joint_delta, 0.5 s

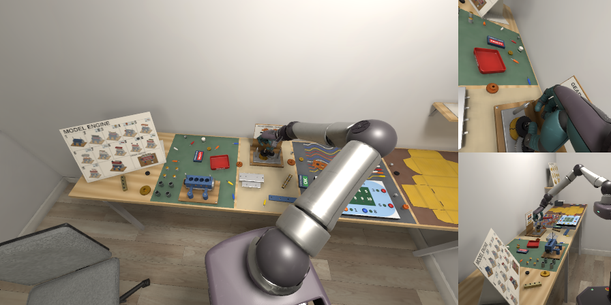R joints 60 67 41 82 -2 24 -72, 591 -218 122, 2 2 -100, 88 48 2, 11, tips 17 28 106, 17 66 108, 6 43 74, -10 40 66, -22 39 60. Torso joints 859. Base. Camera 16 132 879, 61 -16 -78, -25 -97 0

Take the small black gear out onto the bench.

R519584487419498514449501t500500500i500500500m500500500r500500500l500500500 B500500500
